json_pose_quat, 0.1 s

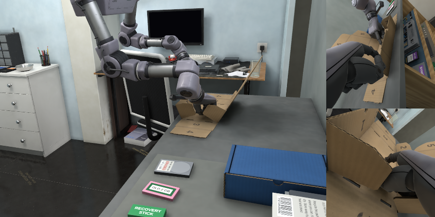R 472 -88 840, 19 12 -98, 10 99 13, 0, tips 33 78 95, 27 116 118, 5 40 64, -11 38 59, -27 36 54. L 318 223 904, 39 -10 -91, -42 86 -28, 0, tips 33 -78 95, 26 -110 122, 5 -40 64, -11 -38 59, -27 -36 54. Base. Camera 749 -1153 1297, -37 86 -34, 92 38 -5
{"right": {"position": [0.472, -0.088, 0.840], "rotation": [0.090, 0.055, 0.992, 0.063], "gripper": 0.000, "thumb": [0.033, 0.078, 0.095], "index": [0.027, 0.116, 0.118], "middle": [0.005, 0.040, 0.064], "ring": [-0.011, 0.038, 0.059], "little": [-0.027, 0.036, 0.054]}, "left": {"position": [0.318, 0.223, 0.904], "rotation": [0.181, -0.240, 0.948, -0.101], "gripper": 0.000, "thumb": [0.033, -0.078, 0.095], "index": [0.026, -0.110, 0.122], "middle": [0.005, -0.040, 0.064], "ring": [-0.011, -0.038, 0.059], "little": [-0.027, -0.036, 0.054]}, "base": [0.000, 0.000, 0.000]}

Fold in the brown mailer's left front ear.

{"right": {"position": [0.470, -0.087, 0.833], "rotation": [0.089, 0.056, 0.993, 0.049], "thumb": [0.033, 0.078, 0.094], "index": [0.026, 0.108, 0.121]}, "left": {"position": [0.317, 0.224, 0.904], "rotation": [0.181, -0.240, 0.949, -0.100], "thumb": [0.033, -0.079, 0.094], "index": [0.026, -0.110, 0.121]}}
